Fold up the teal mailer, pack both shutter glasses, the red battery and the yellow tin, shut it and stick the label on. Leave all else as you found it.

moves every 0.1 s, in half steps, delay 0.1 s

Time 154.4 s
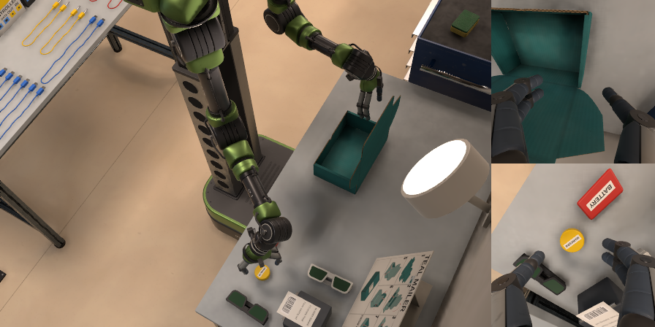C560 R461943407501600500593500536087t500447646i512551647m488552647e442868490 L560920540509595470556520581090t500554646i512447646m488447647e487869605

hold
hold
R499542502t500504500i500497500m500496500
R496580502t500512500i500489500m500488500
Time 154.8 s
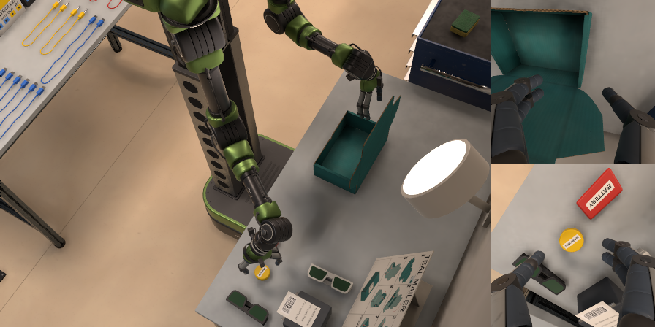C560 R461945407501600500593500536086t500448646i512551647m488551647e443868490 L560920540509595470556520581090t500554646i512447646m488447647e487869605

R496588502t500512500i500489500m500488500
R498562503t500512500i500489500m500488500
R499534502t500512500i500488500m500488500
R499518504t500512500i500488500m500488500
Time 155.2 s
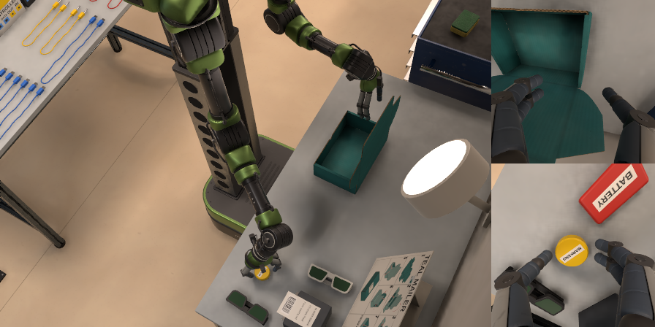C560 R461957407501600500593499536057t500463646i512538647m488537647e444867486 L560920539509595470556520581090t500554646i512447646m488447647e487869605

R498508503t500512500i500488500m500488500
R499502502t500512500i500487500m500488500
Rt500504499i500498499m500497499
Rt500511496i500493497m500491497
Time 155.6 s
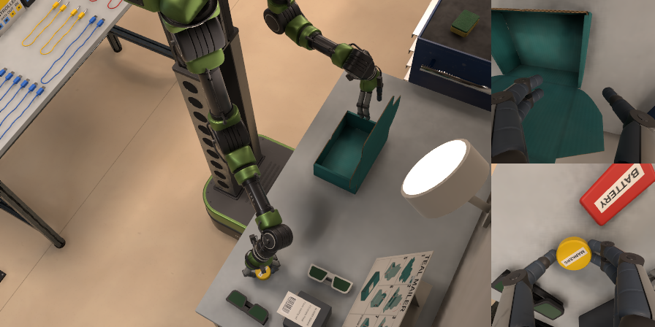C560 R461958407501600500593500536044t500469647i512530648m488531648e445867485 L560920540509595470556520581090t500554646i512447646m488447647e487869605

Rt500519493i500488496m500485496
Rt500520493i500486496m500484496
Rt500520494i500485497m500483496
L500498503
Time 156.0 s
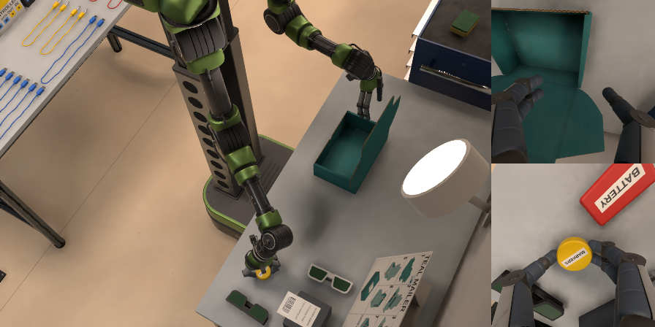C560 R461958407501600500593499536043t500470645i512530646m488531646e445867485 L560920540509595470556520581090t500554646i512447646m488447647e487869605

hold
R499498502
hold
L499500502
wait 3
R500494503
R500478503
R499456502
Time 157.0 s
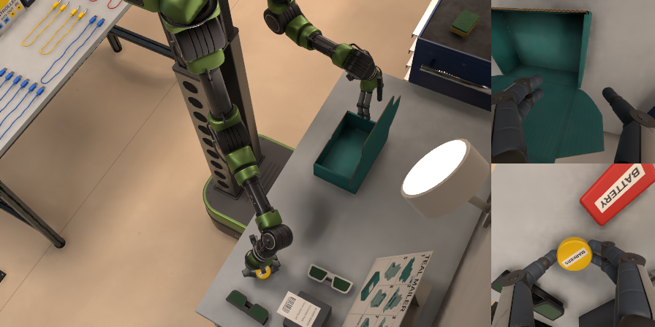C560 R461958407501600500593500536043t500470645i512530647m488531646e444867486 L561920540509595470556520581090t500554646i512447646m488447647e487869605

R499426502
R498410503
R499428502
hold
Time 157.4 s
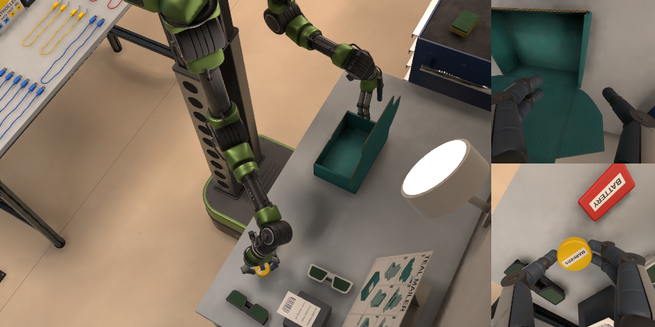C560 R461948407501600499593500536043t500470645i512530647m488531647e443867489 L561920540509595470556520581090t500554646i512447646m488447647e487869605

hold
hold
hold
R499498502
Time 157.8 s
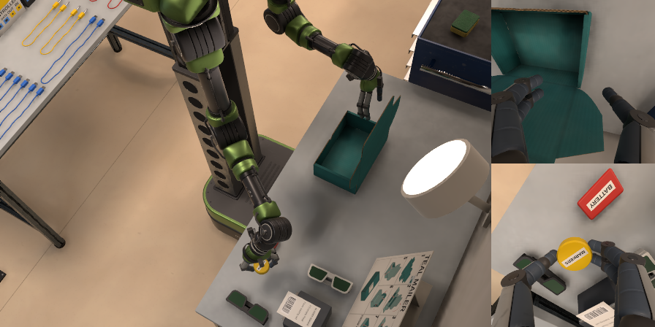C560 R461944407501600500593500536043t500470645i512530647m488531647e442868490 L561920540509595470556520581090t500554646i512447646m488447647e487869605

R508492516500492497500
R523482542498476493500
R545472572496456489500
R563464601496438486500
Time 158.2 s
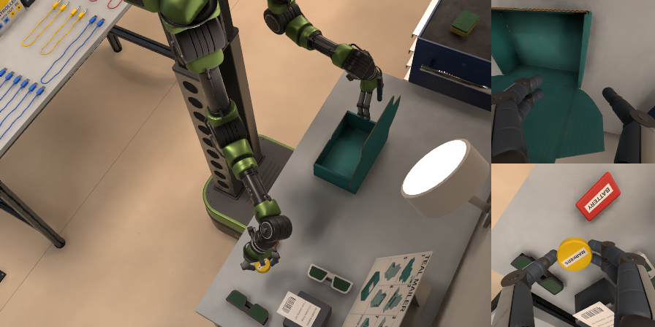C560 R463942410503600499590498543043t500470645i512530647m488531647e440869497 L561920539509595470556520581090t500554646i512447646m488447647e487869605

R571458616496426486500
R575456621497420488500
R576458617497418490500
R575460614496416492500
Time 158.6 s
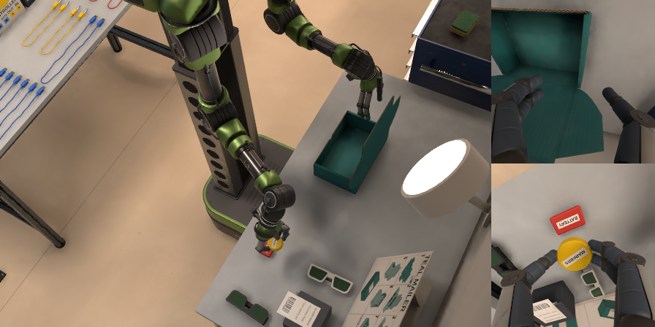C560 R476935429510600500564494576043t500470645i512530647m488531647e429869513 L561920540509595470556520581090t500554646i512447646m488447647e487869605

R575466611498416493500
R575470608497416495500
R576476607498416496500
R578482604497416498500
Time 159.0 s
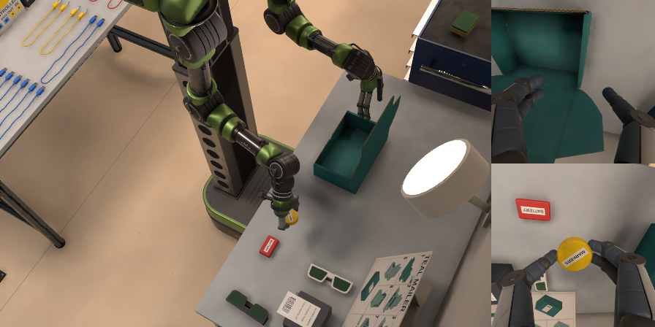C560 R489930447512599503521495598043t500470645i512530647m488531647e419867518 L561920540509595470556520581090t500554646i512447646m488447647e487869605

R581490603497416498500
R584496603496416499500
R587500605496416499500
R589502607494416498500
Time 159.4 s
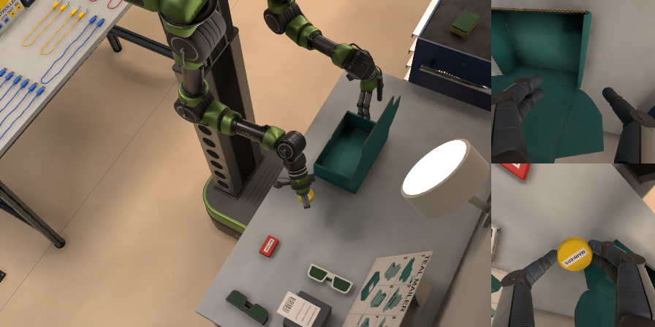C560 R503928465509599505472497596043t500470645i512530647m488531647e414866514 L561920540509595470556520581090t500554646i512447646m488447647e487869605

R592504609493418497500
R594506613491418495500
R595518615490418497500
R592538612490420503500
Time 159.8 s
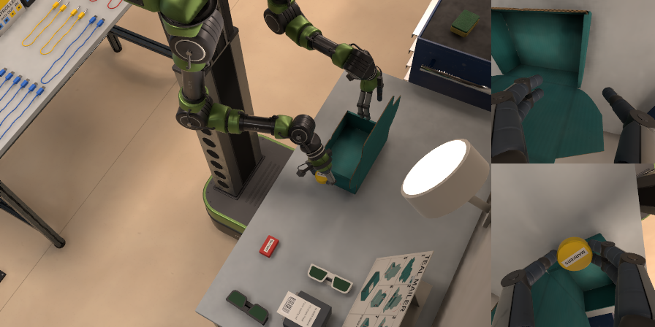C560 R518929483507600504431502572043t500470645i512530647m488531647e418867508 L561920540509595470556520581090t500554646i512447646m488447647e487869605

R580566595492432507500
R559596567493448509500
R533604539495468509500
R515594517
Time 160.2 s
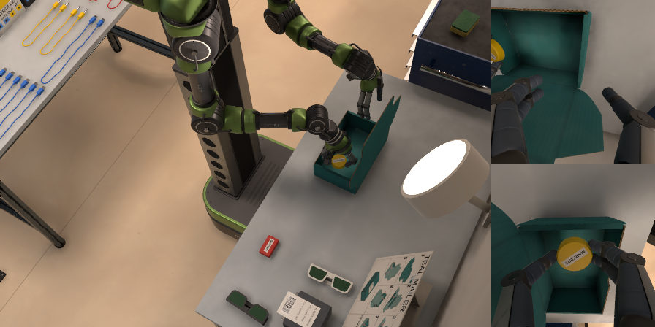C560 R531940497502600500409502541043t500470645i512530647m488531647e430869505 L561920540509595470556520581090t500554646i512447646m488447647e487869605

R503570505
R499552502
R497540500
R497534500
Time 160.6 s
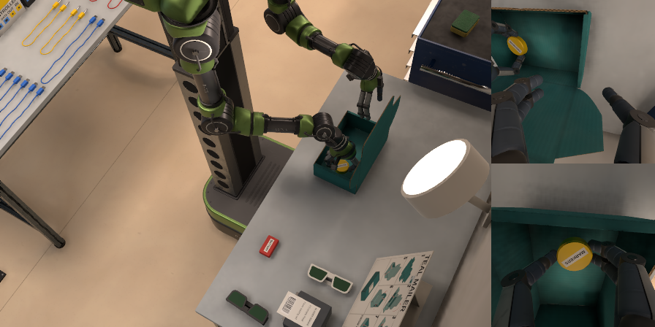C560 R532953498500600500407500537043t500470645i512530647m488531647e434869505 L561920540509595470556520581090t500554646i512447646m488447647e487869605

R500526500
Rt500518495i500485496m500482495
hold
hold
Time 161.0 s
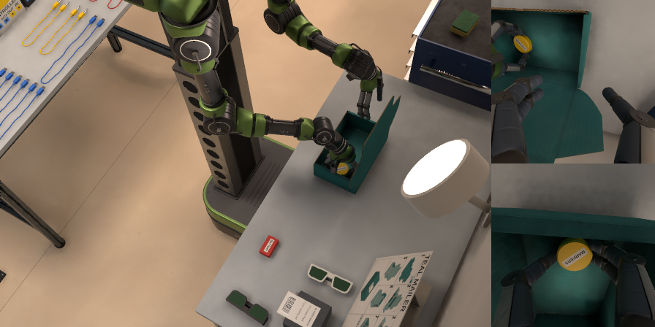C560 R532957498500600500407500537043t500470645i512530647m488531646e436869505 L561920540509595470556520581090t500554646i512447646m488447647e487869605

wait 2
Rt500514497i500489497m500487497 L502494507
Rt500505499i500496499m500495499 L504490514
R499498502t500499500i500501500m500501500 L508486519
Rt500498500i500502500m500502500 L509486520
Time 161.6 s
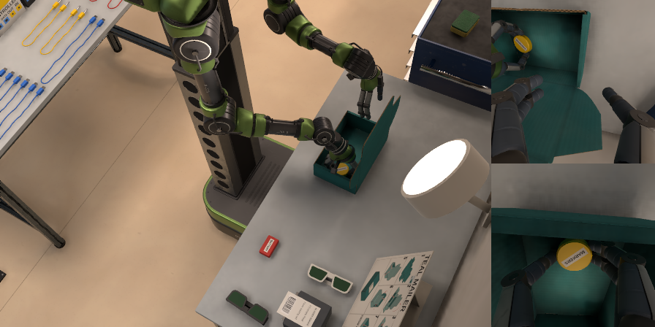C560 R532957498501600500407501537044t500469645i512530647m488532646e436869505 L561919541509595470556520581090t500554646i512447646m488447647e486869605

R499496502t500497500i500503500m500503500 L509486520
R497490500t500496500i500504500m500504500 L509486520
R497454500t500488500i500512500m500512500 L509486520
R496414499t500483500i500517500m500515500 L509486520
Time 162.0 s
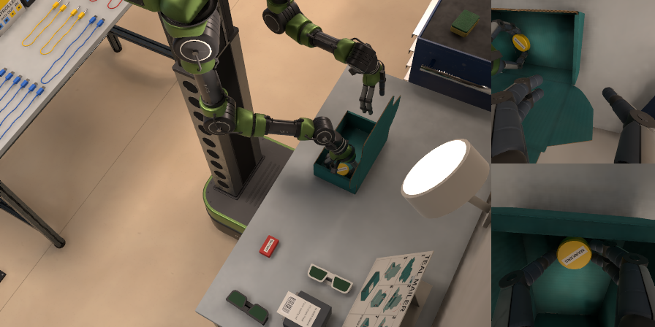C560 R532956499500600500407500537052t500465645i512534647m488535647e435869505 L563917544509595470556520581090t500554646i512447646m488447647e486869606

R486376492502508491500i500514500 L509486520
R471364479504520485500t500492500 L508484522
R444374455505536481500 L508482522
R422398430507550482500 L510482523
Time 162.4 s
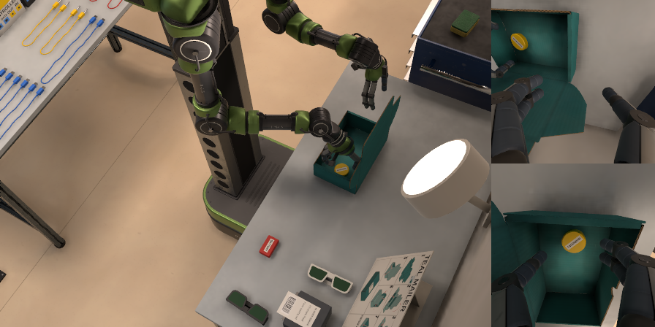C560 R530936497506600501410505543082t500450645i512549647m488549647e423868506 L565914548509595470556520581090t500554646i512447646m488447647e485869606

R411430403507564488500 L511484522501500498500
R417460383506572492500 L513484523
R436490365508578496500 L513484523
R455512354506582499500 L514484524
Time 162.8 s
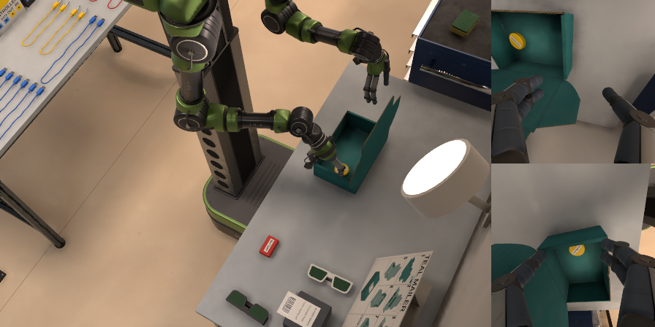C560 R516925480514599502432509572082t500450645i512549647m488549647e412866511 L567912551510595470556520581090t500554646i512447646m488447647e485869606

R473526348506582502500 L511484524
R483536345505580504500 L513484523
R488540345505578504500 L511484522
R490542343503574502500 L509486517
